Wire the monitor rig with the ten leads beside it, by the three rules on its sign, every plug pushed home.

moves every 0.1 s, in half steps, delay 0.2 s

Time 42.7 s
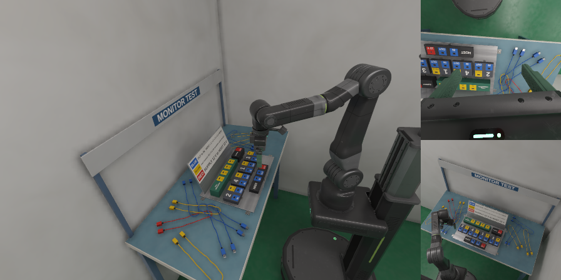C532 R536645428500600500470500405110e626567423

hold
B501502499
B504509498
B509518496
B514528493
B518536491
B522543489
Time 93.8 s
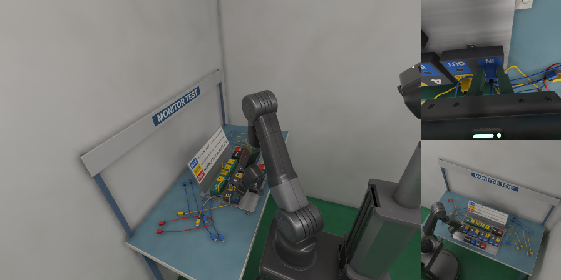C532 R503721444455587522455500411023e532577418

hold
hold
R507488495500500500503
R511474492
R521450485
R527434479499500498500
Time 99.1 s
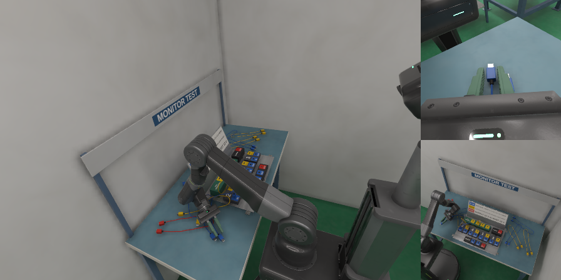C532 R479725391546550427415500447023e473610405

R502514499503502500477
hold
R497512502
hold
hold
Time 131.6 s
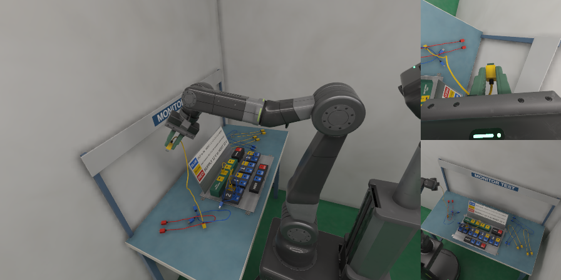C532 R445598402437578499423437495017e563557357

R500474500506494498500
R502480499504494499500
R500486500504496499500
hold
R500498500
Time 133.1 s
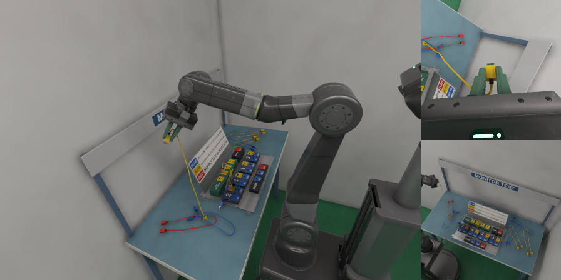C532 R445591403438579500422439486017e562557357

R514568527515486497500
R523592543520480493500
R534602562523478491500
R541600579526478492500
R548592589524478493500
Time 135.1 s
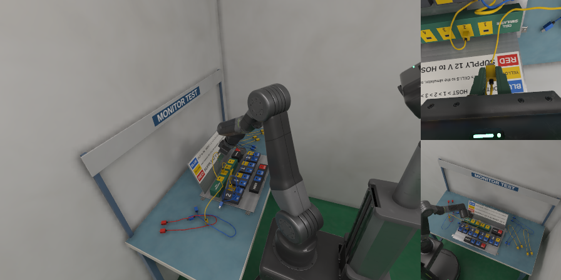C532 R487681477455587522454498411017e535565396

R482600505
R490576502
R496548498
R499528498
R500512497
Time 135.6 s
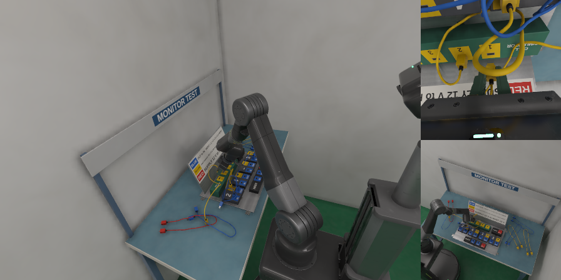C532 R483707480456587522454500411017e523578416

R500508497
hold
hold
hold
hold
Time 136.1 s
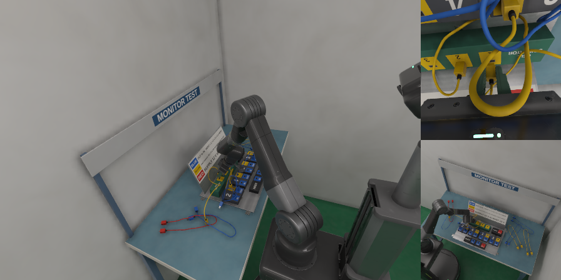C532 R483711480456587522454500411017e522580419

hold
R499496496
hold
hold
hold
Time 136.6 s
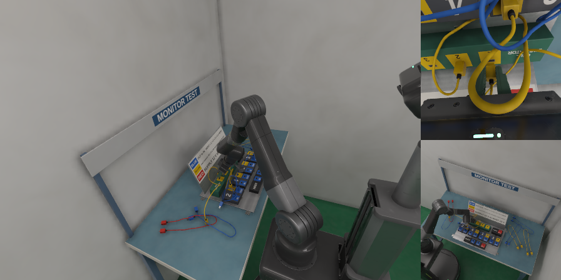C532 R483711480456587522454500411017e522580419

R502500496
R502504496
R500508497
R502510499
R500512497
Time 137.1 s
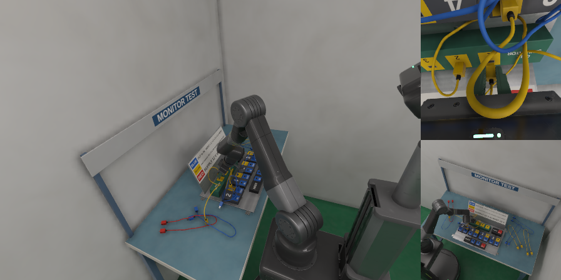C532 R483712479456587522454500411017e522580419

R500512497
R500510497
hold
hold
R500514497
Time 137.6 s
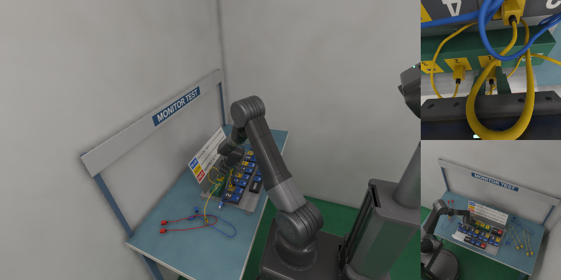C532 R483714480455586523454500411017e521582420

R500522497
R500524497
R500528497
R500522497
hold
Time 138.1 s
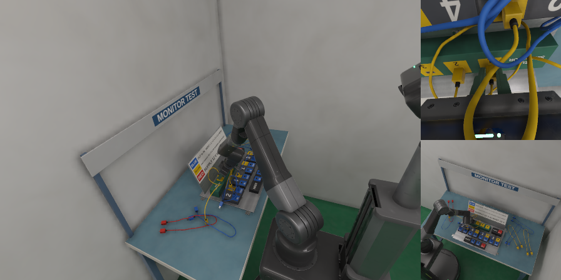C532 R483715480455586523454500411017e521583421

hold
R500514497
R500508497
R500502497
R500498497499500498515
R500496497
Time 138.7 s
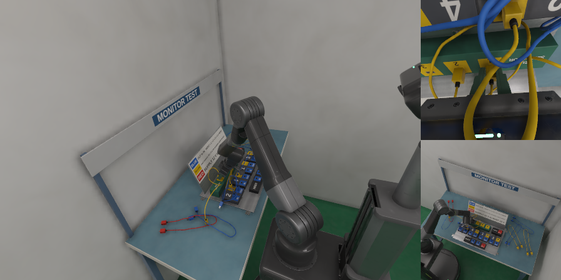C532 R483715480455586523454500411017e521583421

hold
hold
hold
hold
hold
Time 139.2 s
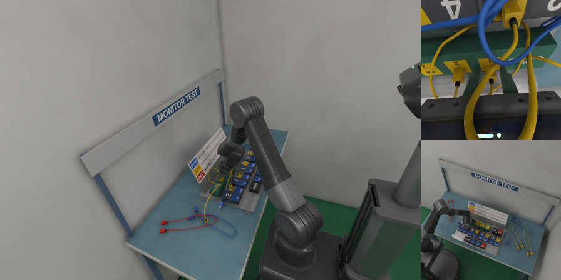C532 R483715480456587523454500411032e521582421

hold
hold
hold
hold
hold
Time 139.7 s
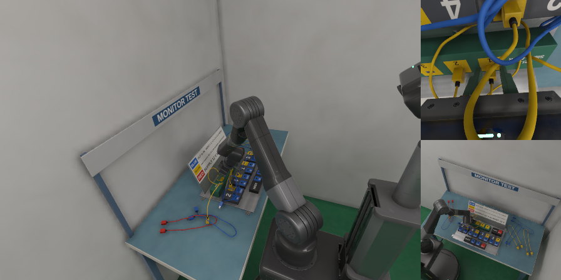C532 R483715480456587522454500411032e521582421

R507488495500500500503
R513474491
R523450481497502500500
R532434473493504497500
R528440470485514493500
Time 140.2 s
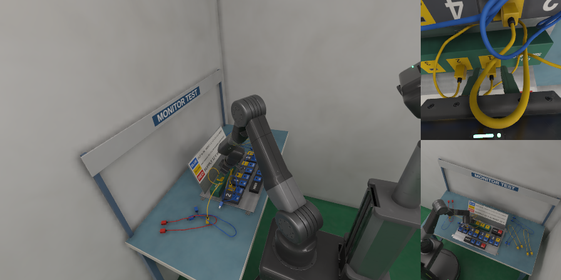C532 R485711479456587522454499411035e522580419

R518460470478522489500
R506476471475526486500
R503480469477530484500
R500482466480532482500
R497486461485534482500
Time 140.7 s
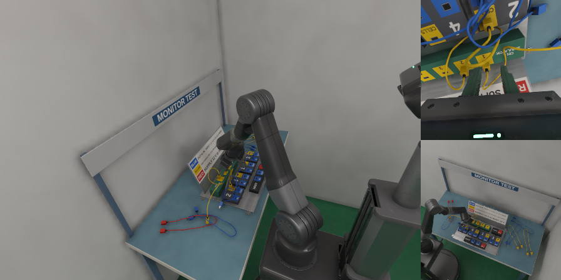C532 R490700471466593514440490421035e526572408

R493490456487536482500
R491490453493536483500
R486492449496534483500
R481494445500534486500
R480496443504534488500
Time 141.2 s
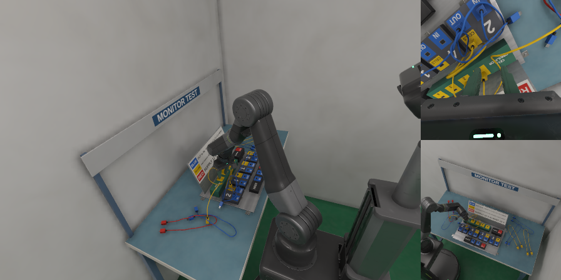C532 R488696461486598510417494445035e523569399

R477496440506534491500
R475500437507532493500
R472502436511530495500
R470504436512528499500
R468504434513528501500
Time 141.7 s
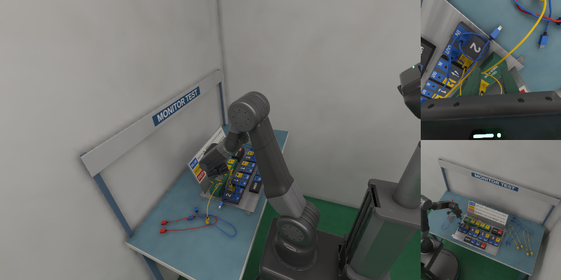C532 R483696447499599516405504469035e518567389

R468508434512526504500
R468512434512526506500
R468518437511524509500
R469522439511522509500
R469526441511522512500
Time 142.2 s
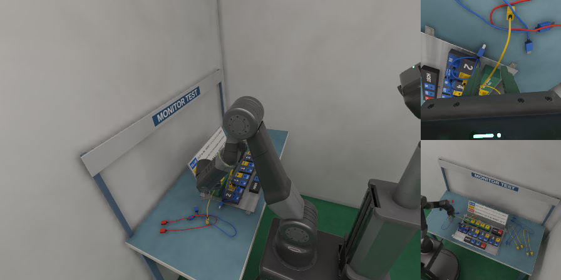C532 R474698430503596527400505494035e513567379

R471532445509520513500
R474542450506516513500
R477548457505514511500
R484552470503508508500
R490550482
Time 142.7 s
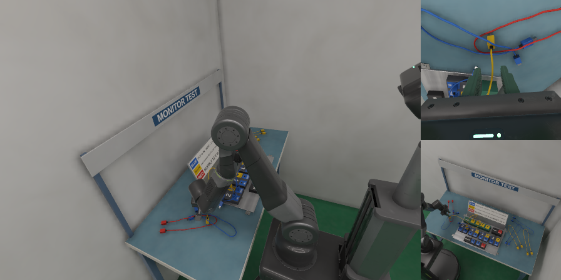C532 R465707413500593536401494513035e503571373

R496536491
R499520496
R503508498
hold
hold
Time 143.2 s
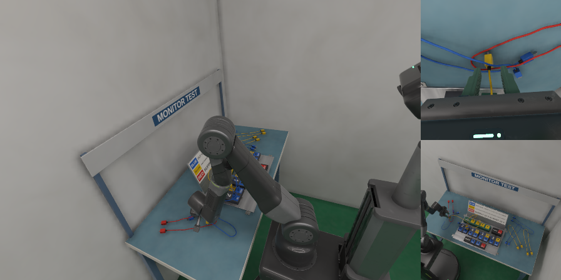C532 R463717410498593537402492516035e492577373

hold
hold
hold
R502500503
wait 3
R502498499500502500488
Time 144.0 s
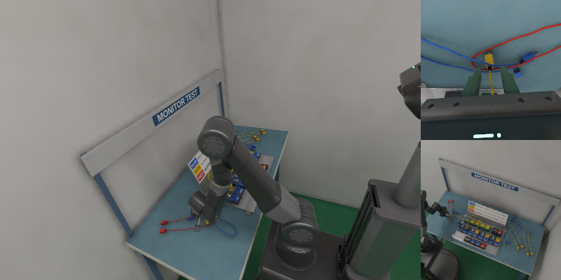C532 R463717410498593537402492516035e492578374

hold
hold
hold
hold
hold
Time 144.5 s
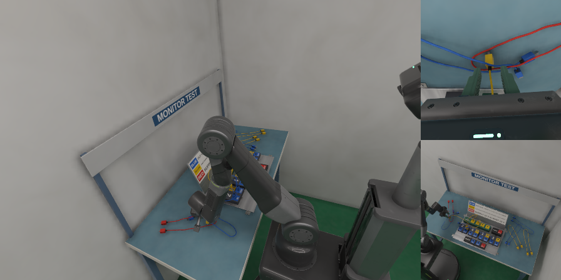C532 R463717410499593537402492517031e492578374

R502502506501498502500
R503510515500496503500
R503518522495492503500
R503524525492486506500
R503530518492484506500
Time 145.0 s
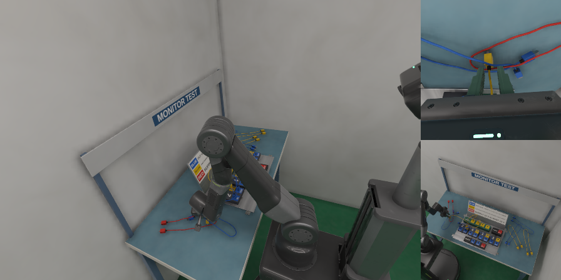C532 R463718411497593537402491515023e492578376

R501534502492484506500
R501528487493488505500
R502516479
R502506482
R502500489
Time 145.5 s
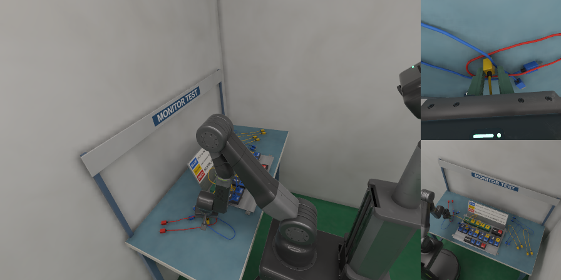C532 R463726414489595530401488503023e491583389

hold
hold
hold
hold
hold
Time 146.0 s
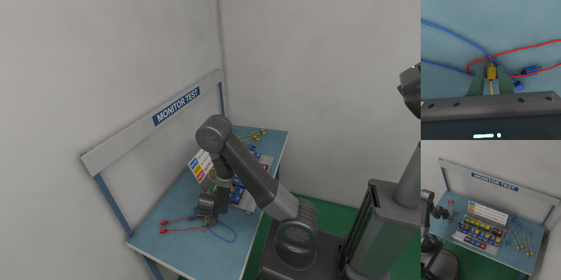C532 R464727412489595530401487503023e490583389

hold
R502500499500500500477
hold
hold
hold
hold
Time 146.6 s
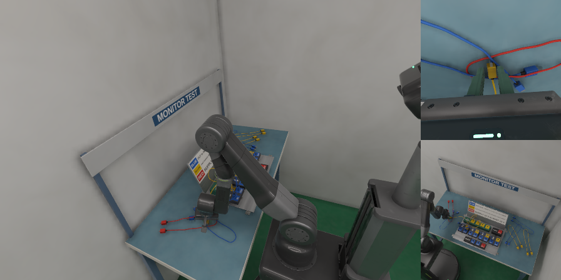C532 R463727412489595530401487503019e490583389

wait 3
R500498500500500500534
hold
R502498499
hold
hold
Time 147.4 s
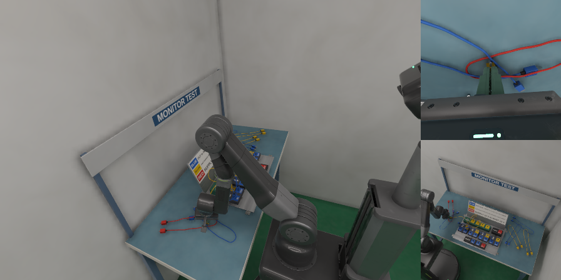C532 R463727412489595530401487503012e490583389

hold
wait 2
R501496502493502500500
R503494505486504500500
R501492509486504500500
R501492509489502498500
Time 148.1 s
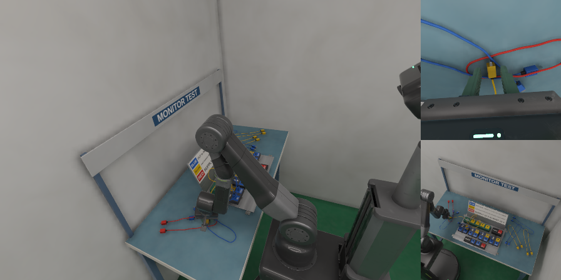C532 R463726412489596526401488504034e490583388

R503494500490502500500
R503496498490502500500
R503496500490502500500
R502498496490502500500
R503496498489504498500
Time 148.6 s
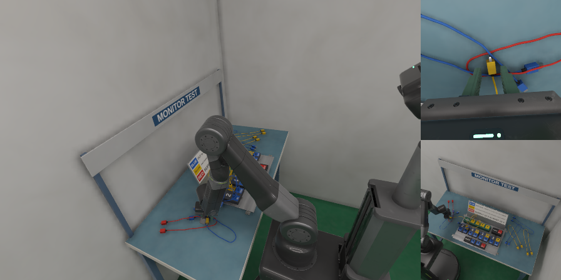C532 R464725413489598516401488508034e490581383

R503496500489502498500
R502496499488502501500
R503496500490502500500
R503494500487502499500
R505492504474506498500
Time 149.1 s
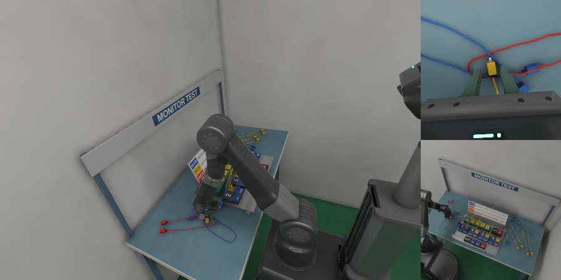C532 R464725413490599506401489511034e492580384

R503486505456510499500
R502480506444512500500
R500476507442512501500
R502480506454508501500
R502484506468506500500
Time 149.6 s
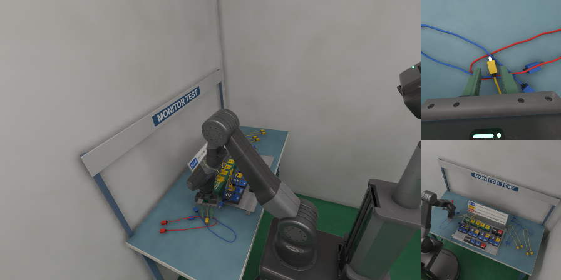C532 R464721414489596473402495521034e496581394

R502490503483504500500
hold
hold
hold
hold
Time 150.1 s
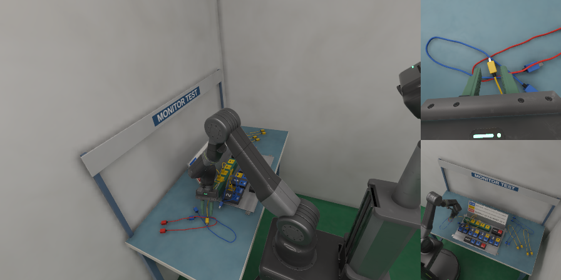C532 R464719416488588455403500526034e497585404

hold
R502500496
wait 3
R500492500493494500500
R498488501484486502500
R497494502473476504500
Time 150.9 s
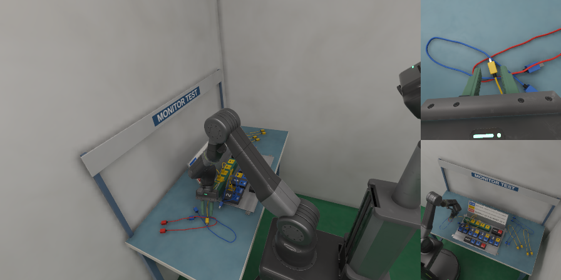C532 R464719415488588455403500526034e497585404

R497504502466472504500
R498510501473478504500
R500510500485486503500
hold
hold
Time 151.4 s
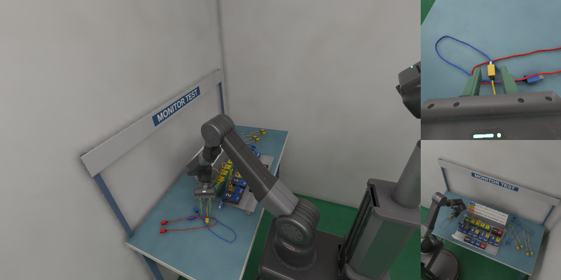C532 R463719416496576435400501507034e493594413

R500500497
hold
hold
hold
R502498499500500500489
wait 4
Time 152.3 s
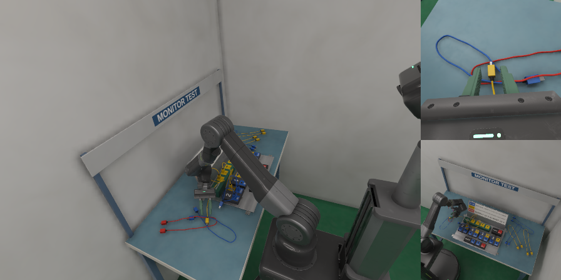C532 R463719416497575433400500505034e492596414

hold
R502506496502500499500
R500516490
R500528486504502499500
R500538483508502501500
R501536484508500501500
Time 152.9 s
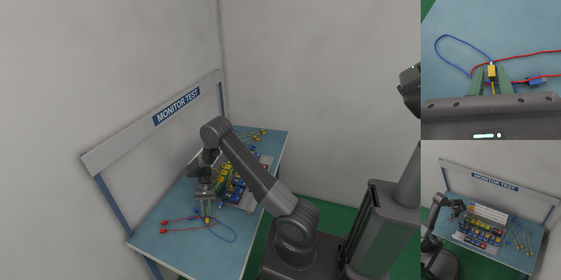C532 R463722415498575434400501505023e491596414

R500526490504500499500
R500514497
hold
R502498499
R500498497501500502477
